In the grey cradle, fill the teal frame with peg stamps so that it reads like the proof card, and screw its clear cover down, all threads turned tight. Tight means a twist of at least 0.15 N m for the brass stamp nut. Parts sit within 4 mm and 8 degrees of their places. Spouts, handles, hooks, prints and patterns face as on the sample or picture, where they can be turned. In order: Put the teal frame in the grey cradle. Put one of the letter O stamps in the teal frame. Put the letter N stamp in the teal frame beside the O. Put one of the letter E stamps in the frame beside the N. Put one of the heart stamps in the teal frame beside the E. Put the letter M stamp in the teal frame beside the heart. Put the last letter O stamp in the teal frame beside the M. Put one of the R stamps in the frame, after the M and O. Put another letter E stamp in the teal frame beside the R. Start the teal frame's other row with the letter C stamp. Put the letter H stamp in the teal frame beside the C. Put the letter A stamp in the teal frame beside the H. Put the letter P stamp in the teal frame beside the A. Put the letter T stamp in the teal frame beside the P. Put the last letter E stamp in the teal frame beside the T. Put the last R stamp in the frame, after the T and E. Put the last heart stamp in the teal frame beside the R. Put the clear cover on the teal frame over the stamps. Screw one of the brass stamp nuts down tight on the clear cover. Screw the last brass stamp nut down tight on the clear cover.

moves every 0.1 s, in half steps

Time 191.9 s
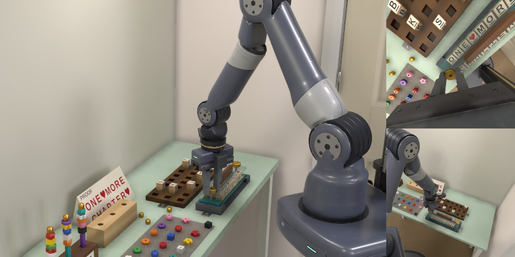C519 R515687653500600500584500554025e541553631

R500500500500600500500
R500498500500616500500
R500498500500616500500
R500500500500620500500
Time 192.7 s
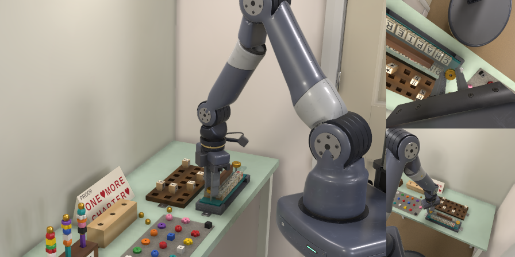C519 R515687653500600500536500407025e541553631

R500500500500616500500
R500498500500618500500
R500498500500620500500
R500500500500620500500
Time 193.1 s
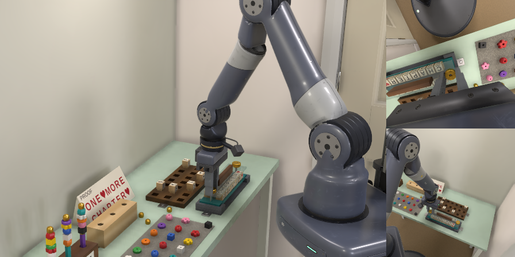C519 R515687654501600500450500413025e541553631

R500500500500618500500
R500500500500620500500
R500500500500620500500
R500498500500618500500
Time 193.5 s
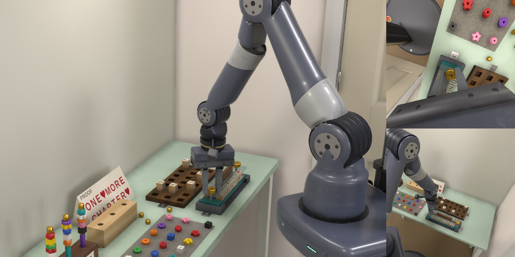C519 R515687654501600500401500485025e541553631

R500498500500618500500
R500500500500618500500
R500500500502620500500
R500500500502616500500
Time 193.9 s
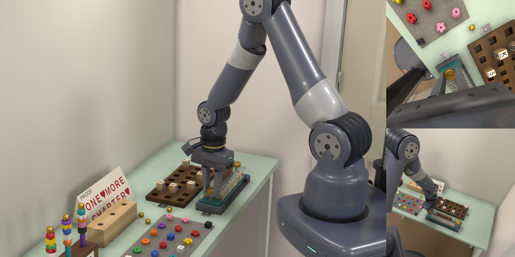C519 R515688654501600500427500568025e541553631

R500500500500618500500
R500500500500620500500
R500500500500620500500
R500500500500616500500
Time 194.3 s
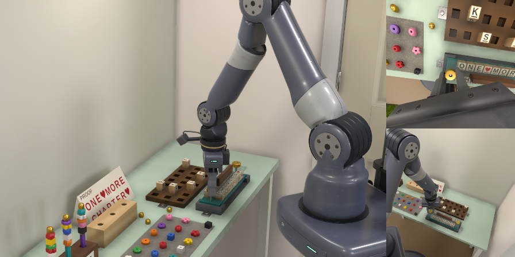C519 R515688654501600500508500600025e541553631

R500498500500610500500
R500498500500568500500
hold
R500498500500504500500
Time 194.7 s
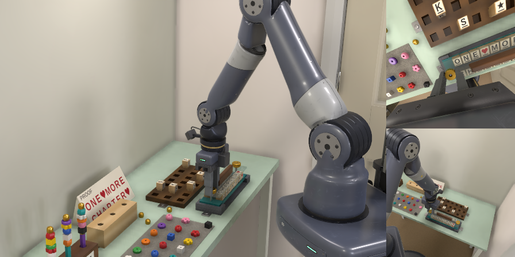C519 R515688654501600500547500588025e541553631

hold
hold
R500500500500500502510
R500500500500500502508
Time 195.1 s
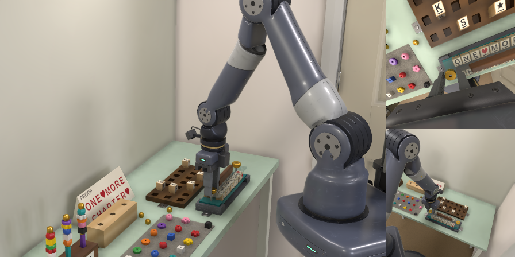C519 R515688654500600500548500588034e541553631

hold
hold
R500498498500492500500
R500498498502450500500
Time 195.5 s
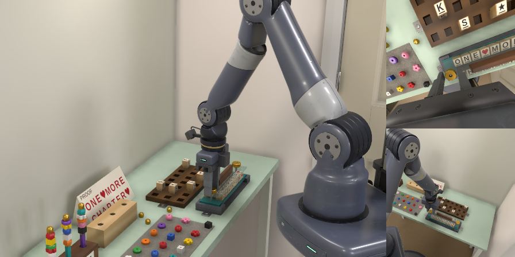C519 R515687654500600500541500591033e541553631

R500500500502408500500
R502500500500390500500
R502500500500384498500
R500498498500386500500
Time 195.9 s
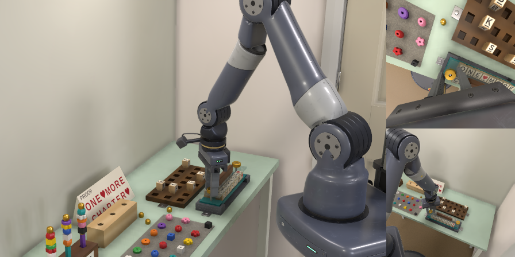C519 R515688654500600500460500592033e541553631

R500500498500384500500
R502500500500382500500
R500500500500384500500
R500498500500384500500
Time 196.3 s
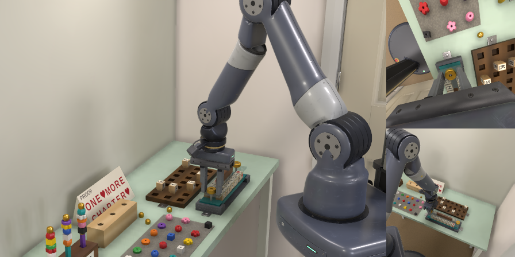C519 R515688654500600500404500528033e541553631

R500498498500384500500
R500500498500384500500
R500500500500382500500
R500500500500384500500
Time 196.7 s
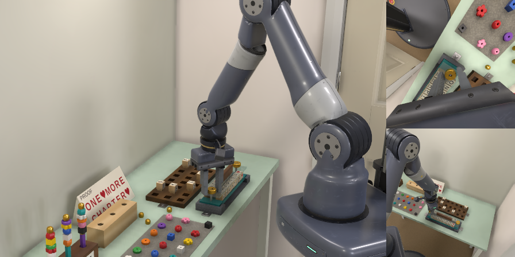C519 R515688654500600500418500443033e541553631

R502498500500384500500
R502498500500386500500
R500500500502394500468
R500500498502432500500
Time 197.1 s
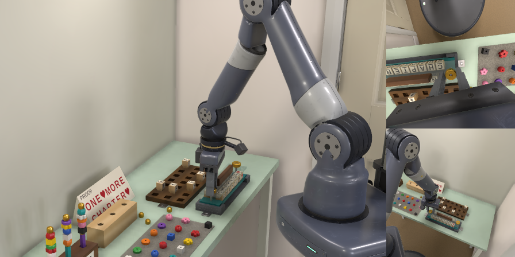C519 R515688654500600500484500401026e542553631

hold
hold
hold
hold
R500500500500548500500
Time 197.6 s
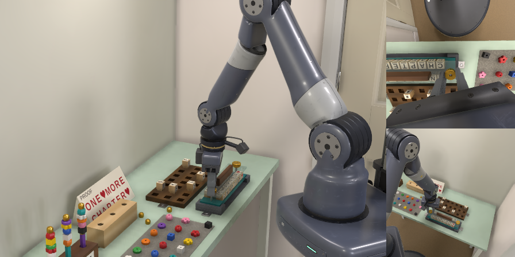C519 R515688654500600500484500401025e541553631

R500500500500598500500
R500500500500616500500
R500500500500616500500
R500500500500616500500
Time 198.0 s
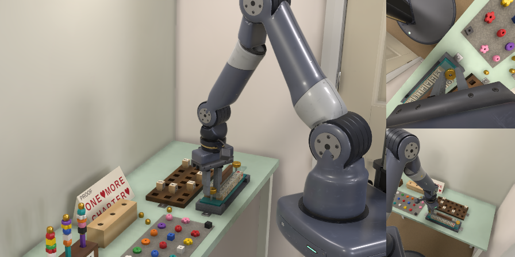C519 R515688654500600500414501449025e541553631

R500500498500616500500
R500500498500616500500
R500500498500618502500
R500500500500618502500
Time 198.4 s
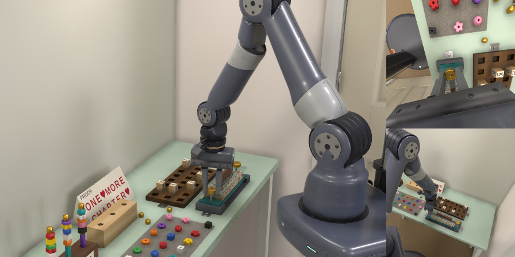C519 R515688654501600500406500533025e541553631

R500500500500616502500
R500500500500618502500
R500500500500612502500
R500500500500594500500
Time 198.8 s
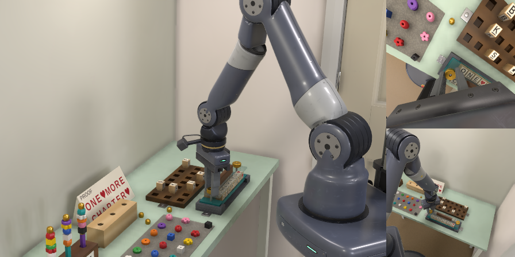C519 R515688654500600500462500592025e541553631

R500500500500568500500
R500500500500538500500
hold
hold
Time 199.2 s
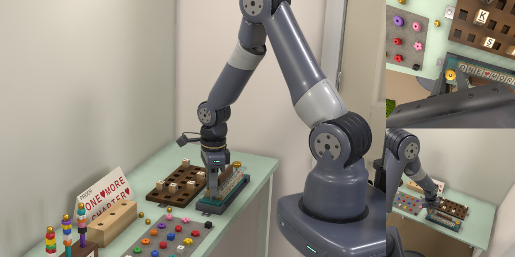C519 R515688653501600500483500599025e541553631

R500500500500502500512
hold
hold
hold
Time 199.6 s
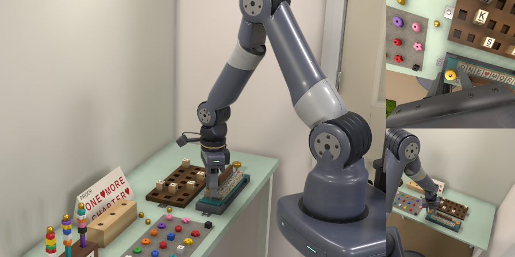C519 R515688654500600500484500599037e541553631

R500496498
R500482500
R502468502
R507460511500496500500
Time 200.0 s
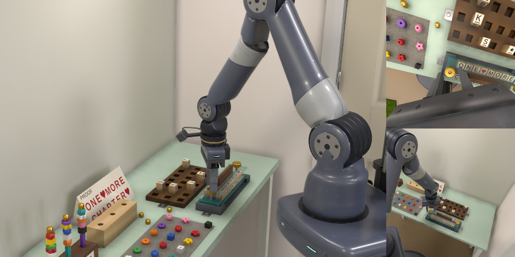C519 R515683654500600500484500599037e543551629

R512460525500490500500
R521474550500482500500
R531490571500474500500
R536498584500468500500
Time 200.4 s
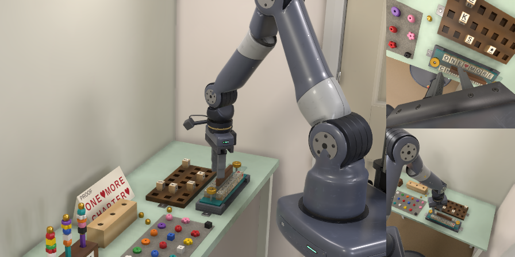C519 R520678666500600500469501595037e550549632

R539500590502466500500
R539500594502464500500
R539498592500464500500
R536500584500468498500
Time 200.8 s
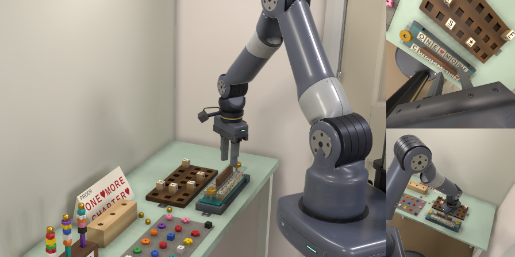C519 R529678687500600499445501583037e555552642

R533502574502472498500
R526508561502476500500
R519518546500482500500
R512530525500490500500
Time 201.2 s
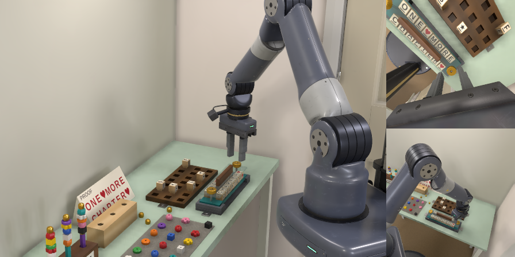C519 R534681699500600499432501573037e557557650

R505538509
R500530500
R500518500
R500508500
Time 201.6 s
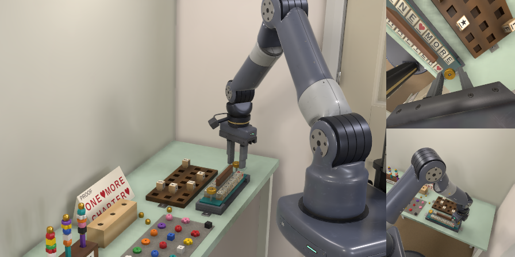C519 R535687700500600499431500573037e556561654

R500502498
hold
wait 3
R500498498500500500463
hold
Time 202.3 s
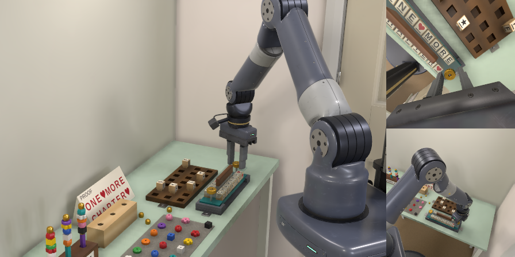C519 R535687700500600500432500573036e556561654

hold
R500500500
hold
hold
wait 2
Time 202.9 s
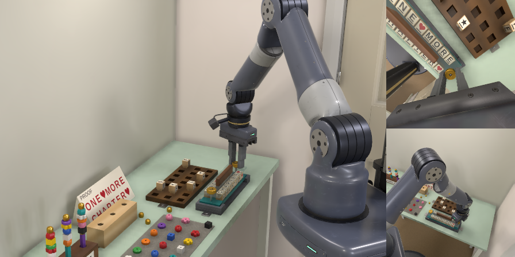C519 R535687699500600499432500573025e556561654

R500500500500542500500
R500500500500586500500
R500500500500604500500
R498500500502602500500
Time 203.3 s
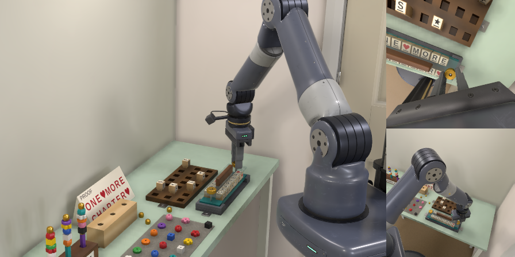C519 R535687699500600499483501599025e556561654

R498500500502584500500
R498500500500562500500
R500500500500534500500
hold
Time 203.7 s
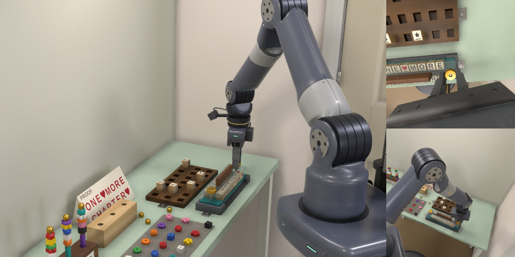C519 R535687699500600500520500598025e556561654

hold
R500500500500502500512
hold
hold
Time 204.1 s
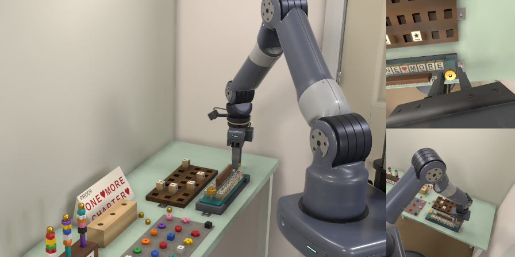C519 R535687700500600500521500598036e556562654

hold
R500496498
R500484498
R500466498
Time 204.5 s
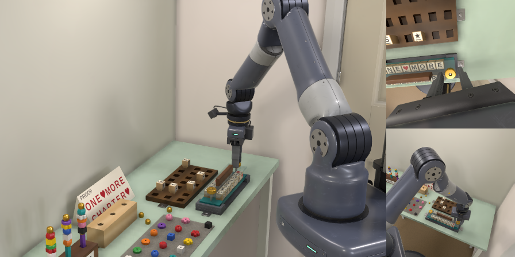C519 R535685700500600499521500598036e556561654

R500442498
R500426498500500500524
R500426500
R500434500
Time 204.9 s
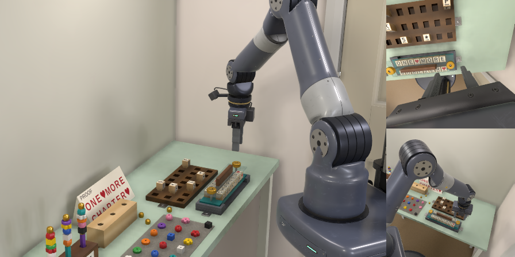C519 R535670700500600500521500598055e560553646

R500454498
R500472498
R500488498
R500496500
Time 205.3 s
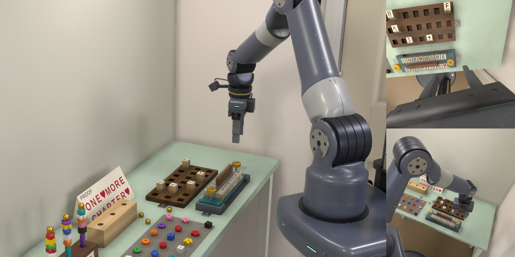C519 R535665699500600500521500598060e561550643

hold
hold
hold
hold
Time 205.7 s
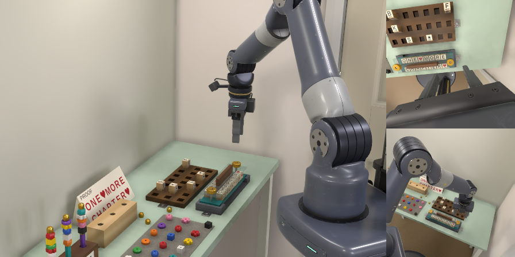C519 R535665700500600500521500598060e561551643

hold
hold
hold
hold
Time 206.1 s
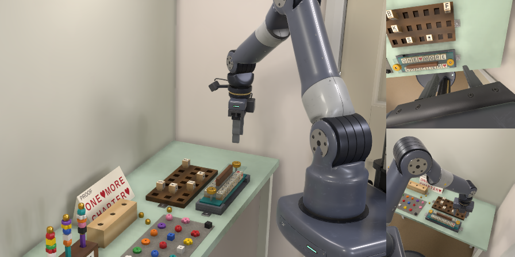C519 R535665700500600500521500598060e561551643

done
